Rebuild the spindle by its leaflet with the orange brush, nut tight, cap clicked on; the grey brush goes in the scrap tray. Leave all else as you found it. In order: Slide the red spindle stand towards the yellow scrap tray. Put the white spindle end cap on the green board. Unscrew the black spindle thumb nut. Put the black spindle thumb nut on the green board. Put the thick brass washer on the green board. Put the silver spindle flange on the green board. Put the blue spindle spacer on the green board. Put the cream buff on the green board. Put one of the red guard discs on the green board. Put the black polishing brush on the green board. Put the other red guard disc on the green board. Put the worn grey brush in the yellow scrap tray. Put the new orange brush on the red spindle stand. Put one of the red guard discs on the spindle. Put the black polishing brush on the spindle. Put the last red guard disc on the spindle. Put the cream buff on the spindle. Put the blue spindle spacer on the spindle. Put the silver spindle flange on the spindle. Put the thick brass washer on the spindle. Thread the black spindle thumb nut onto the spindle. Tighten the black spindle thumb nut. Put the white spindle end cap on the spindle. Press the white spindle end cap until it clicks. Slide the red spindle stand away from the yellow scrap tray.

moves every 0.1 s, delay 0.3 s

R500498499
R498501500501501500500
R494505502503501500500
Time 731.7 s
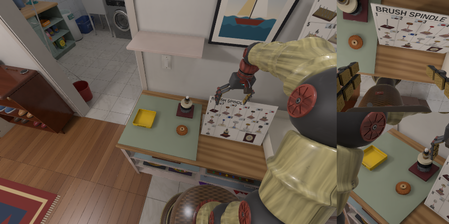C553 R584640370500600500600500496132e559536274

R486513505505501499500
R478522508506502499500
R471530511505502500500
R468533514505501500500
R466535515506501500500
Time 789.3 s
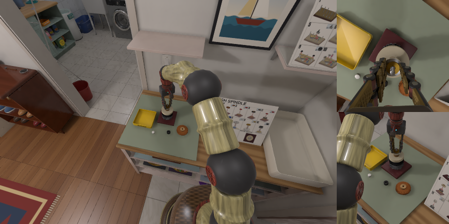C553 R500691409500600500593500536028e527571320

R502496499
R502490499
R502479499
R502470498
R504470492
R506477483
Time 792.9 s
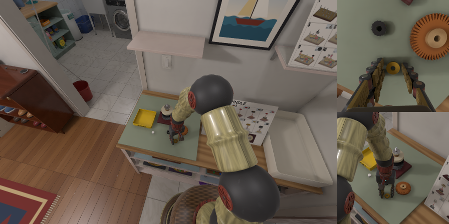C553 R515727358500600500593500536047e530566309

hold
R501497499
R501491499
R501483500
R500470501
R500459502
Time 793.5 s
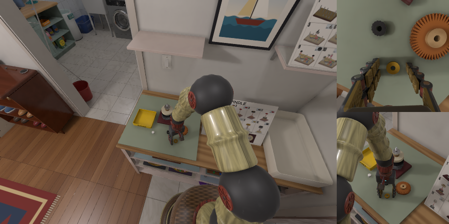C553 R515726358500600500593500536057e530566308

R498453508
R497452515
R494455523
R492459529
R490464534
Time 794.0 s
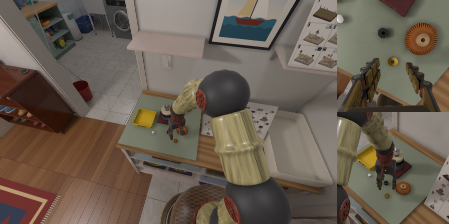C553 R514705362500600500593500536057e533555299

R490467538
R490470540
R489472540
R488479542
R487487544
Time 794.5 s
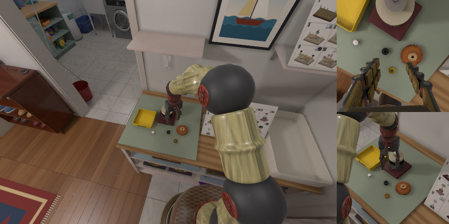C553 R509686381500600500593500537057e533553301

R488496544
R489500540
R493501528
R496499516
R499498506
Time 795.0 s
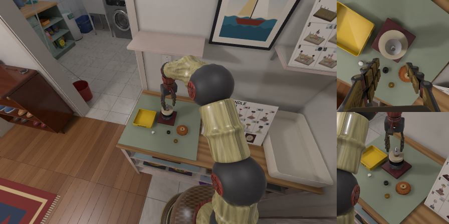C553 R502681404500600499593501537057e529563314

hold
hold
hold
R501504499
R501510499
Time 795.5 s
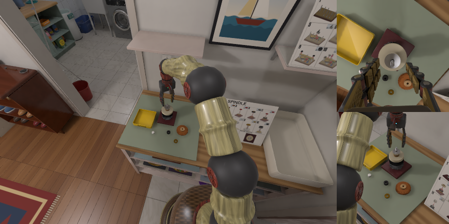C553 R500681408500600500593500537057e528566317

R501519498
R501524498
R501521498
R501513498
R501504498
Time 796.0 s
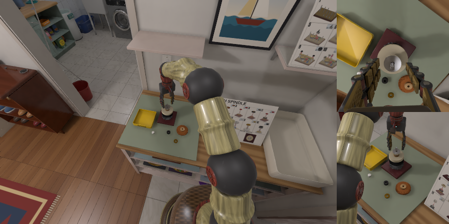C553 R500689408500600500593500537057e527570320

hold
R501497499
hold
R501499499500500500476
hold
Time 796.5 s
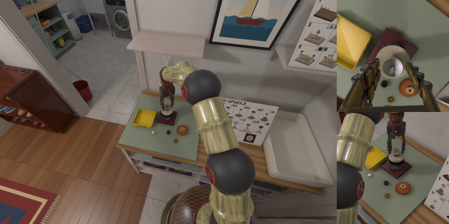C553 R500693408500600500593500537057e527571321

hold
hold
hold
hold
hold
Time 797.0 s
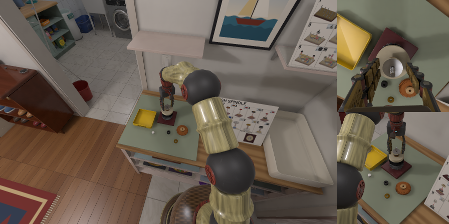C553 R500693408500600500593500537052e527571321

R501498499
hold
hold
R501497499
R501492500500500500490
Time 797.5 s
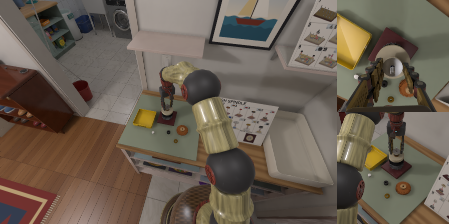C553 R500693408500600500593500537041e527571321

R501486500
R501476500
R500468498
R498469491
R494476480501500500500
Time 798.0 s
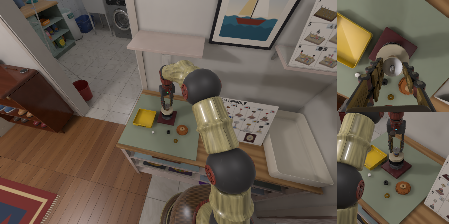C553 R500688408500600499593500537041e527569319

R489488464
R485499454
R486517455
R488532463
R492546474
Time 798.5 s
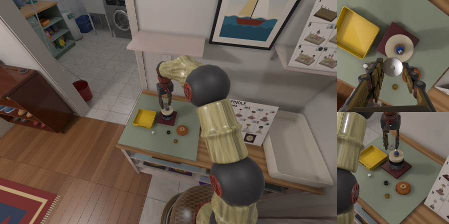C553 R495680395500600501593500536041e527559308

R495551483
R498554489
R499553491
R500551494
R500547497
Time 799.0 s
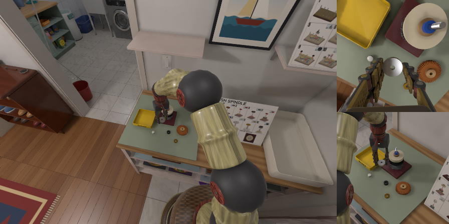C553 R491704383501600500593500536041e522565310

R501533499
R501519498
R501506499
hold
hold
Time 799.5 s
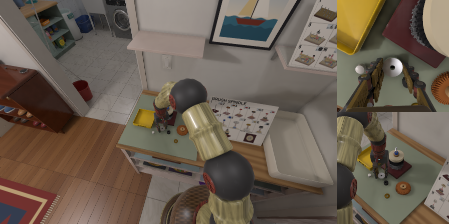C553 R491726381500600500593500536041e518577318

R501499499500500500511
hold
hold
hold
hold
hold
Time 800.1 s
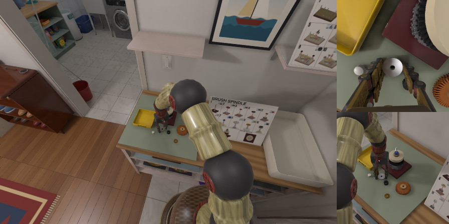C553 R491727381500600500593500536041e518578318

R500499499
hold
R501498499
R501492499
R501482499
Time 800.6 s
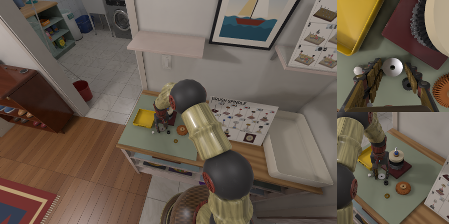C553 R491727381500600500593500536051e518578318

R501466500
R501453500
R502445503
R503443506
R505443511
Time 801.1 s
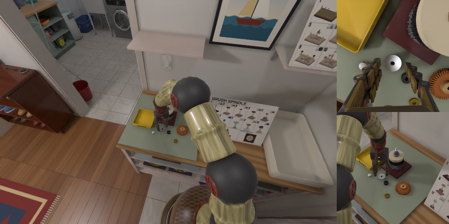C553 R491714381500600501593500536052e520570313

R507445516
R509452525
R513462533
R516479541
R517493543
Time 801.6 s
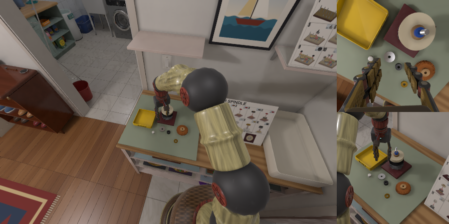C553 R493686389500600501593500537052e525559307

R513501534
R509501521
R504499508
hold
hold
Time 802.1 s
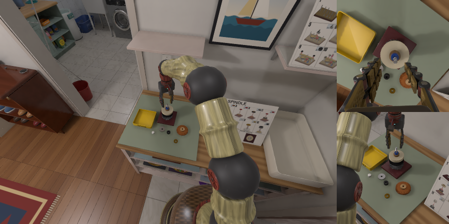C553 R500682407500600499593501537052e528566316

hold
hold
hold
R502504499500500500483
R502512498
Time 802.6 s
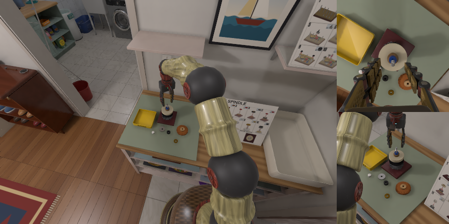C553 R500682408500600500593500537052e528567317

R501524498
R501530499
R501526499
R501516499
R501506498
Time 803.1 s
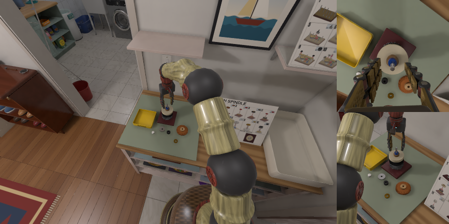C553 R500691408500600500593500537048e527571320

hold
hold
hold
R501499500500500500478
hold
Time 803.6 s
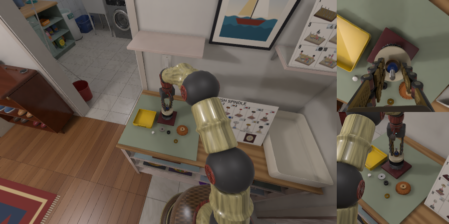C553 R500696408500600500593500537035e527573321

R501498499
hold
hold
hold
hold
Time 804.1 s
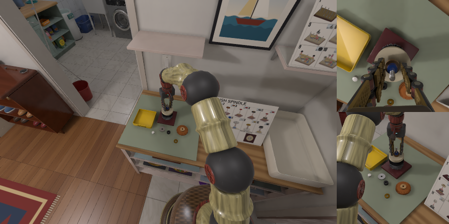C553 R500696408500600500593500537030e527573321

hold
hold
R501498499500500500492
R501497499
R501491499
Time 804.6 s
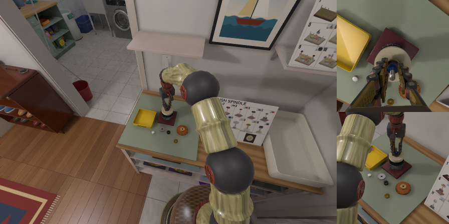C553 R500696408500600500593500537020e526573322

R501482499
R502469499
R502460497
R502464491
R502475482
R503489467
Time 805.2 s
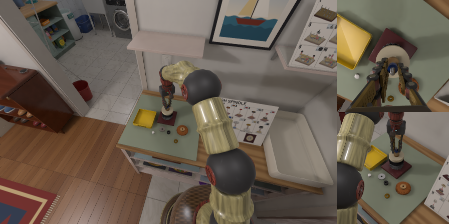C553 R500687408500600500593500537019e528568318

R504498455
R504509450
R504518451
R505528456
R504535462
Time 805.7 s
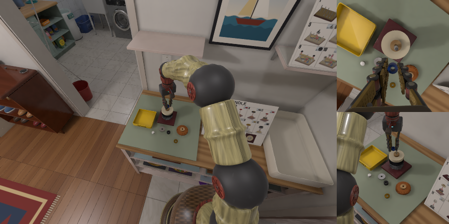C553 R501680393500600501593500536019e530556305

R503540466
R503542470
R503544475
R503547481
R502547489
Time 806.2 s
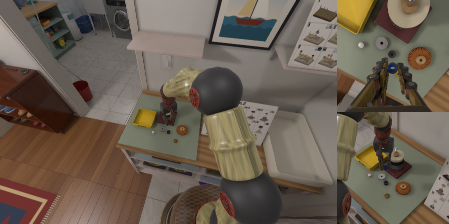C553 R503699373500600500593500536019e528557302

R501543495
R500531498501500501500
R501519497
R501506498
hold
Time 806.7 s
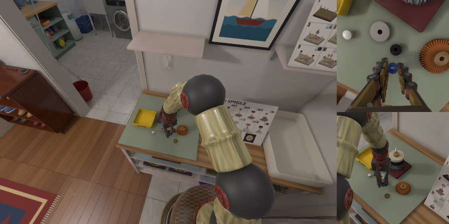C553 R503724366501600499593500536019e524569311

hold
hold
R501499500500500500528
hold
hold
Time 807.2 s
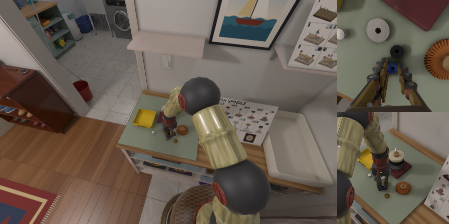C553 R503727366500600500593500536019e524570312

hold
hold
hold
hold
hold
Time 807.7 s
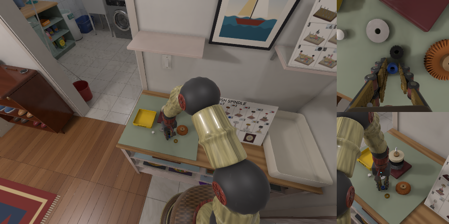C553 R503727366500600500593500536031e524571312

R501498498
R501492498
R501482499
R500467501
R501456502
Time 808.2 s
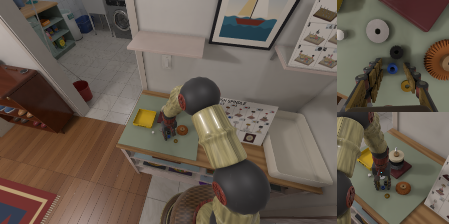C553 R503727366500600500593500536047e524570311

R500450507
R500449514
R499451523
R499455529
R499459533
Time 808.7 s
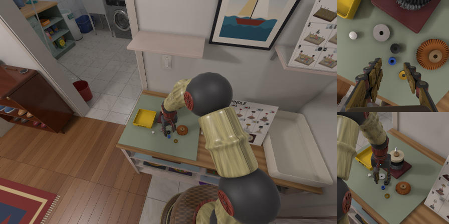C553 R503707369500600501593500536048e528558302

R498462537
R497469542
R497478545
R498489546
R498498544
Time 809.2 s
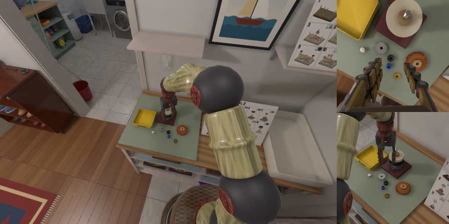C553 R502685386500600500593500537047e530557305

R498501532
R499500519
R501498507
hold
hold
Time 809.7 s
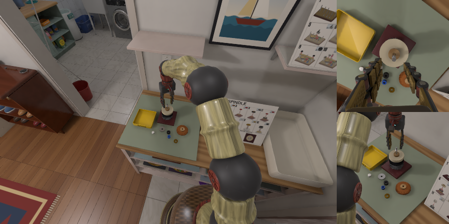C553 R500682406500600499593500537047e528566316

hold
R501506500
R501515499
R501528498
R501535498
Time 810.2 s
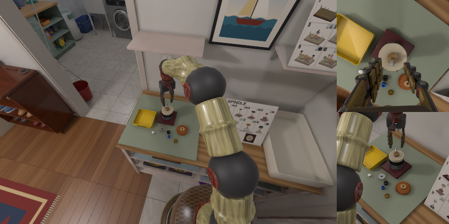C553 R500682408500600500593500537047e528567318

R501530498
R501519499
R502507499
R502500498
R501498498
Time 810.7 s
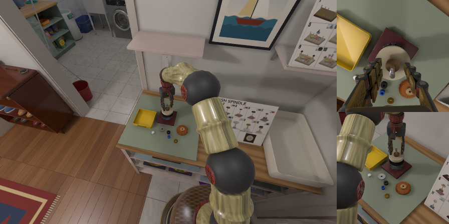C553 R500697408500600500593500537048e527574322

hold
hold
hold
R501498499500500500476
hold
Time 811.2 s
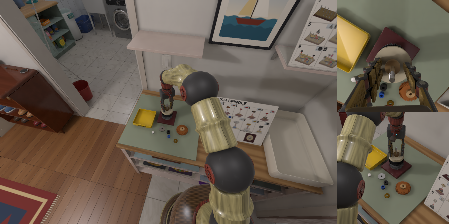C553 R500699408500600500593500537047e526574322

hold
hold
hold
hold
hold
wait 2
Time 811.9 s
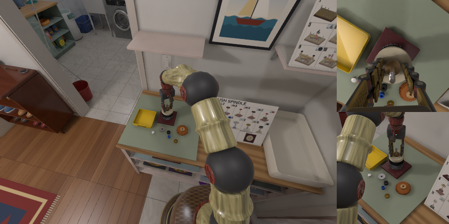C553 R500699408500600500593500537033e526574322

hold
R501495499500500500490
R501489499
R501479499
R501469499
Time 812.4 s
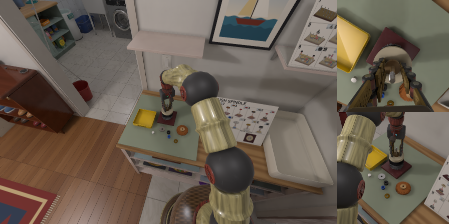C553 R500699408500600500593500537031e526574322

R501461499
R501459500
R505463499
R513472498
R526482497
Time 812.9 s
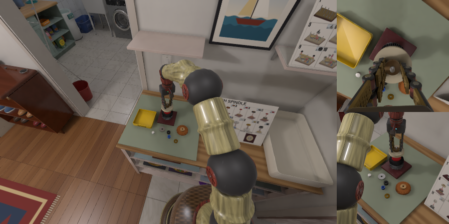C553 R500685408500600500593500537031e528567317

R539492495
R546500494
R549509493
R543519495
R534533495
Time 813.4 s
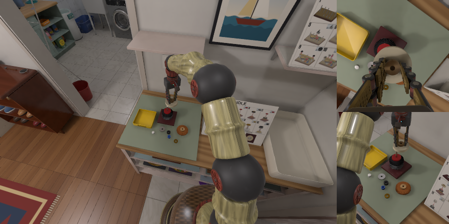C553 R513675407500600500593500537031e536561313

R524543496
R518547496
R514547497
R510548497
R507547497
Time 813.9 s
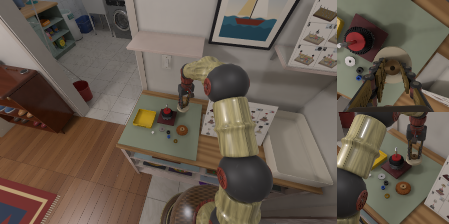C553 R531692405500600499593500536031e542567318

R503545498
R501537499
R500525499
R501511499
R501503498
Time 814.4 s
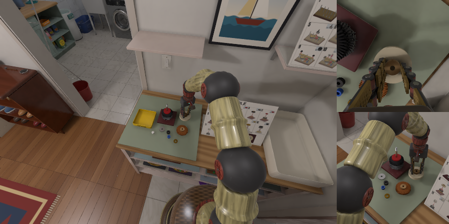C553 R535718405500600499593500536031e542580327

hold
hold
R501500498500500500536
hold
hold
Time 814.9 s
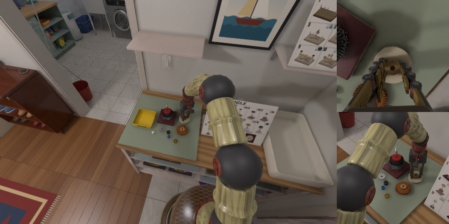C553 R535723405500600500593500536031e542582328

hold
hold
hold
hold
hold
hold
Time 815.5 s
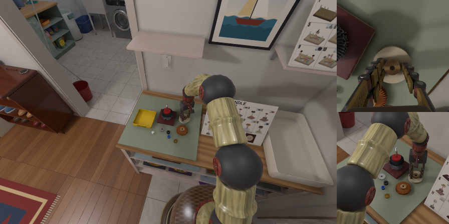C553 R535723405500600500593500536050e542582328

hold
R501495499
R501488499
R500474500
R500459499
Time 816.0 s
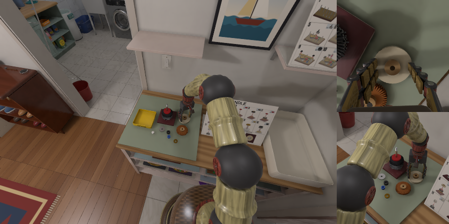C553 R535723404500600500593500536067e542582328

R498447499
R493443500
R485444502
R477448502
R468455503
